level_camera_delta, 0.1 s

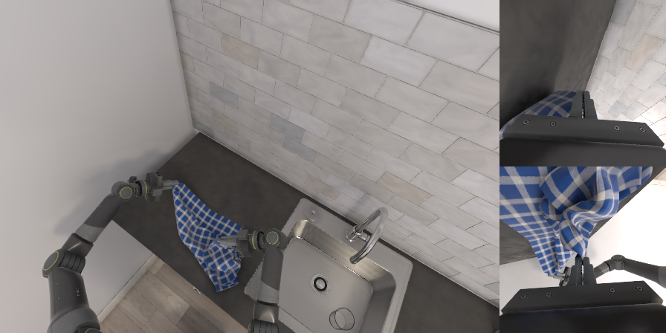R -43 969 313, -88 46 12, -23 -20 -95, 3. L -263 961 551, 76 47 45, 21 -83 52, 2. Camera 1267, 5 83 56, 100 -6 0

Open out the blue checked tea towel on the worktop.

R499525504498501499535 L500500500500500500498
